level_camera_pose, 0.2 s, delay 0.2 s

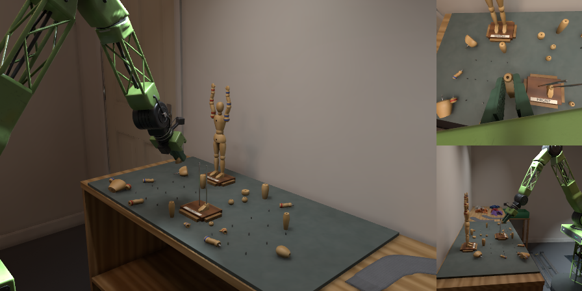R -128 466 1430, 35 77 53, 87 -5 -49, 17. Base. Camera 1487, 0 28 96, 100 -1 0
R468616608535577553587495451017 B500500500

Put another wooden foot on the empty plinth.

R483610593545578543570499428000
